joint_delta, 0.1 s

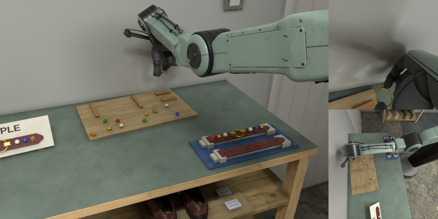R joints 14 63 34 -29 -74 53, 853 -274 945, 0 0 -100, 43 -90 0, 18, tips 22 30 129, 23 81 131, 8 52 83, -13 49 74. Torso joints 599. Base. Camera -10 431 1393, 68 -56 -48, -64 -77 -1

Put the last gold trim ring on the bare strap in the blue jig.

R500498508501496498497t500501499i500497499m500500500r500500500 T499 B500500500
